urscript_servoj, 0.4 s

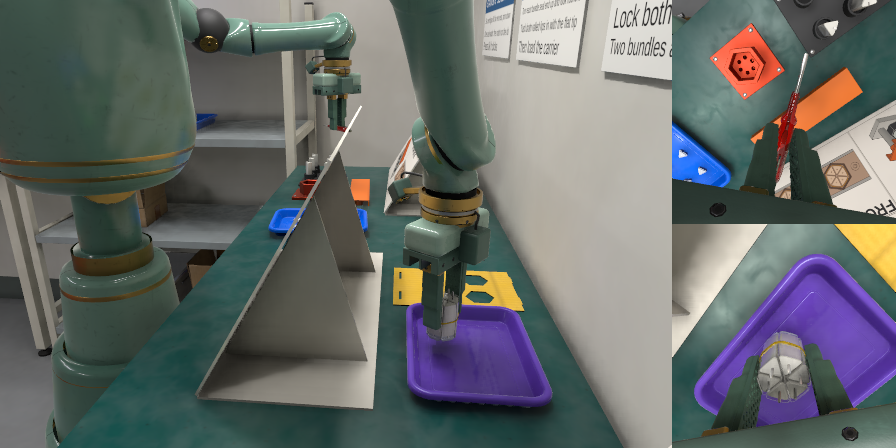R joints 68 78 -120 96 -118 43 -86, 277 -485 55, 1 0 -100, 98 22 1, 36. L joints 59 9 -44 49 77 -114 -28, 576 166 176, 0 0 -100, 100 -1 0, 12. Torso joints 467. Base. Camera -136 -860 360, 53 78 -33, 82 -57 -1
servoj([1.1892, 1.3544, -2.0973, 1.6774, -2.0560, 0.7566, -1.4938]) # right
rq_move(171) # right
servoj([1.0242, 0.1532, -0.7619, 0.8570, 1.3461, -1.9900, -0.4941]) # left
rq_move(228) # left
set_torso([0.467])
set_base([0.000, 0.000, 0.0000])

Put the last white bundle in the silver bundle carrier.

servoj([1.3323, 1.4397, -1.9914, 1.8372, -2.1146, 1.0615, -1.3506]) # right
rq_move(255) # right
servoj([1.0262, 0.1511, -0.7624, 0.8509, 1.3442, -1.9865, -0.4981]) # left
rq_move(255) # left
set_base([0.000, 0.000, 0.0001])
